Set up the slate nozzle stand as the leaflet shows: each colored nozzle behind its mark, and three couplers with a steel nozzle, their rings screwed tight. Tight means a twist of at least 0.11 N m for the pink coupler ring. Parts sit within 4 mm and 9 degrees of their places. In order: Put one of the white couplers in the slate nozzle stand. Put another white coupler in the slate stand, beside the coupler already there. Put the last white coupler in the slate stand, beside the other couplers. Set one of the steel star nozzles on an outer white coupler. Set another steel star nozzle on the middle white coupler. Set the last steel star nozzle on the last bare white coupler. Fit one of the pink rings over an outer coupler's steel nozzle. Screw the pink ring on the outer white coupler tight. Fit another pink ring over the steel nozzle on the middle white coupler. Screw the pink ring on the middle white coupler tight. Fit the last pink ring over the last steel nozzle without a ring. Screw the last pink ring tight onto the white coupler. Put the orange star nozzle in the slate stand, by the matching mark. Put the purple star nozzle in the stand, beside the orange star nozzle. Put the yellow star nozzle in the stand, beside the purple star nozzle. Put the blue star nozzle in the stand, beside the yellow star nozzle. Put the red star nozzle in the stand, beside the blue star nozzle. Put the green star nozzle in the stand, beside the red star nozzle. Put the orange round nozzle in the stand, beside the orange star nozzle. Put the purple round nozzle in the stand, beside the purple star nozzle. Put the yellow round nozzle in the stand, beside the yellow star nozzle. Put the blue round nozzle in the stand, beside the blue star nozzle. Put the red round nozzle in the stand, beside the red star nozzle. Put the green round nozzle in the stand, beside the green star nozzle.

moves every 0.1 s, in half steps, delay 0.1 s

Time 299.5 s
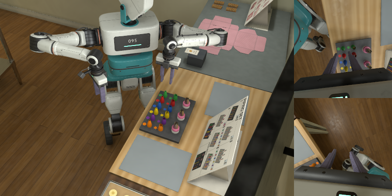C546 R439764511500600500447500585057e368695536 L529771550500600500592500460042e599712576

hold
hold
hold
hold
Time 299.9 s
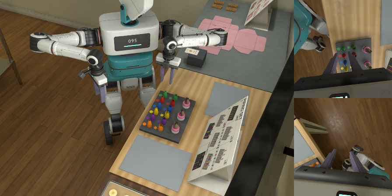C546 R439764511500600500447500585057e368695536 L529771550500600500592500460042e599712576

done
